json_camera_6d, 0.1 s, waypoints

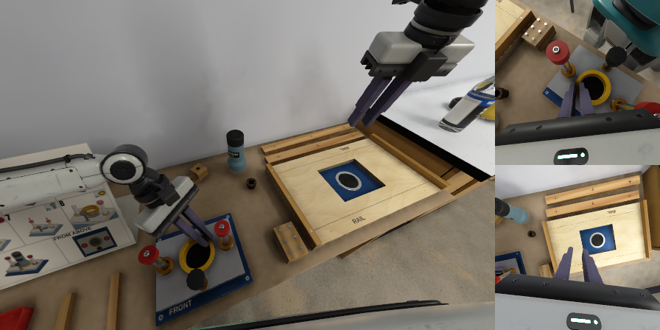R 268 -107 391, -1 52 86, 100 -1 1, 24. L -111 192 432, 42 75 51, -43 66 -62, 10. Base. Head -6 47. Camera 512, 0 -68 -73
{"right": {"position": [0.268, -0.107, 0.391], "rotation": [-0.013, -0.856, 0.517, 1.000, -0.008, 0.012], "gripper": 0.024}, "left": {"position": [-0.111, 0.192, 0.432], "rotation": [0.802, -0.038, -0.597, -0.429, 0.658, -0.619], "gripper": 0.010}, "base": [0.000, 0.000, 0.000], "head": [-0.103, 0.818]}

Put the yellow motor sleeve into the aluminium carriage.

{"right": {"position": [0.269, -0.107, 0.390], "rotation": [-0.011, -0.856, 0.517, 1.000, -0.006, 0.011], "gripper": 0.064}, "left": {"position": [-0.111, 0.193, 0.434], "rotation": [0.801, -0.041, -0.597, -0.425, 0.662, -0.617], "gripper": 0.023}, "base": [0.000, 0.000, 0.000], "head": [-0.109, 0.810]}
